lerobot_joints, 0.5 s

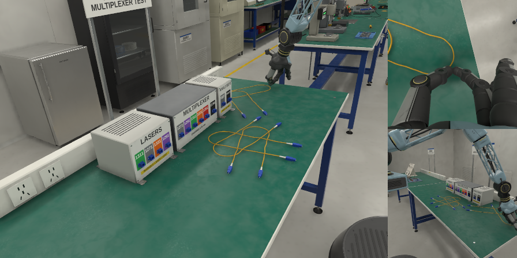R joints 49 62 3 86 -4 9 78, 639 -615 38, 28 -26 -92, -55 -83 7, 0, tips 0 -11 175, 30 111 168, 0 9 178, -30 110 169. Torso joints 609. Camera 516 1005 585, 31 -83 -46, -95 -32 -7
{"j1.pos": 49.1, "j2.pos": 62.1, "j3.pos": 2.8, "j4.pos": 86.4, "j5.pos": -4.2, "j6.pos": 9.1, "j7.pos": 78.3, "grip.pos": 0, "thumb_x.pos": 0.0, "thumb_y.pos": -10.6, "thumb_z.pos": 175.2, "index_x.pos": 30.3, "index_y.pos": 110.6, "index_z.pos": 168.4, "middle_x.pos": 0.0, "middle_y.pos": 9.5, "middle_z.pos": 177.8, "ring_x.pos": -30.3, "ring_y.pos": 110.5, "ring_z.pos": 168.5, "t1.pos": 609.1}

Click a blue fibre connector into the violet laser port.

{"j1.pos": 49.4, "j2.pos": 63.0, "j3.pos": 3.2, "j4.pos": 86.2, "j5.pos": -3.8, "j6.pos": 8.1, "j7.pos": 78.4, "grip.pos": 0, "thumb_x.pos": 0.0, "thumb_y.pos": -9.1, "thumb_z.pos": 174.6, "index_x.pos": 30.3, "index_y.pos": 116.2, "index_z.pos": 163.6, "middle_x.pos": 0.0, "middle_y.pos": 5.5, "middle_z.pos": 176.9, "ring_x.pos": -30.3, "ring_y.pos": 115.9, "ring_z.pos": 163.6, "t1.pos": 609.1}
